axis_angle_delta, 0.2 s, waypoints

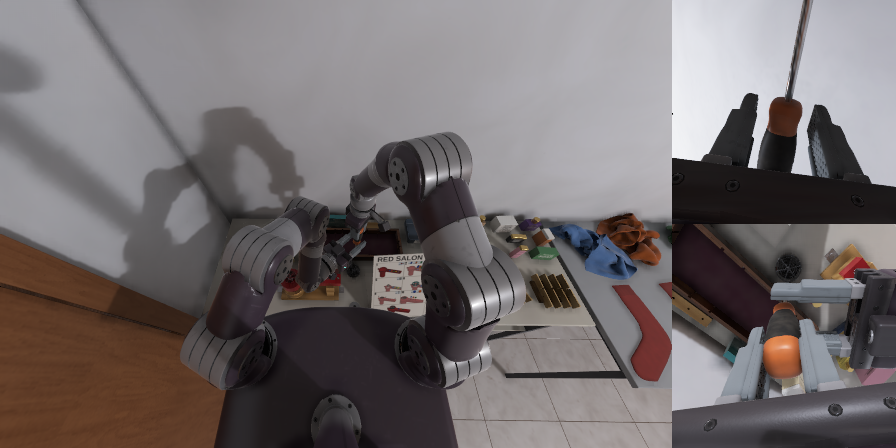R 422 -76 1073, 0 -1 -100, -80 60 0, 29. L 423 -75 1018, 68 -73 -7, 73 68 1, 46. Base. Head 0 56. Camera 14 0 1730, 56 0 -83, 0 -100 0

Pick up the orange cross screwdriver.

right position: 0.0 0.0 0.0; gripper: 1.8
left position: 0.0 0.0 0.0; rotation: 0.90 -0.39 -0.19 0.1
base: 0.0 0.0 0.0
